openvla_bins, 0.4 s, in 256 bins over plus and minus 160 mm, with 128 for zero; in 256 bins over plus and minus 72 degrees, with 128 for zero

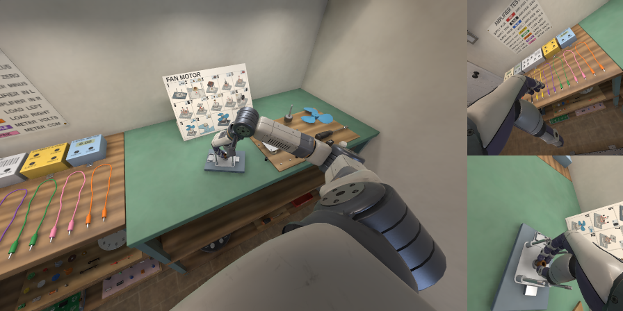R -36 -4 665, 14 55 83, -94 -20 29, 8, tips 15 35 125, 23 56 125, 6 59 126, -10 43 57, -22 41 52. L -518 191 131, 0 69 73, 59 59 -55, 96, tips 15 12 123, 21 -106 124, 4 -106 125, -13 -107 122, -28 -104 102. Base. Camera 531, 0 -69 -73

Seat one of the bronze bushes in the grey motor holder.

126 130 130 128 128 128 0 128 128 128 128 128 128 128 128 128 128 128 128 128 128 128 128 128 128 128 128 128 255 128 128 128 128 128 128 128 128 128 128 128 128 128 128 128 128 128 128
